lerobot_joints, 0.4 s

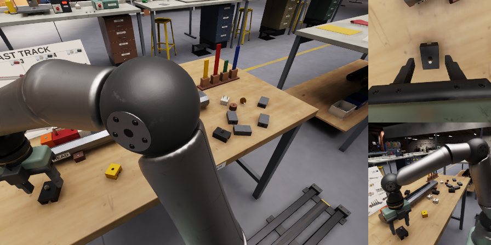R joints -22 15 22 98 -5 68 60, 404 304 896, 0 0 -100, -26 -97 0, 60. Torso joints 310. Base. Head -30 41. Camera 6 108 1330, 66 -37 -66, -49 -87 0
{"j1.pos": -21.8, "j2.pos": 14.6, "j3.pos": 21.5, "j4.pos": 98.4, "j5.pos": -5.5, "j6.pos": 68.1, "j7.pos": 59.9, "grip.pos": 55, "t1.pos": 309.9, "forward.pos": 0.0, "left.pos": 0.0, "turn_left.pos": 0.0, "pan.pos": -29.7, "tilt.pos": 40.9}

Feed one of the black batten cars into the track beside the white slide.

{"j1.pos": -22.2, "j2.pos": 16.0, "j3.pos": 21.2, "j4.pos": 101.4, "j5.pos": -6.1, "j6.pos": 63.9, "j7.pos": 60.8, "grip.pos": 55, "t1.pos": 310.0, "forward.pos": 0.0, "left.pos": 0.0, "turn_left.pos": 0.0, "pan.pos": -29.7, "tilt.pos": 40.9}
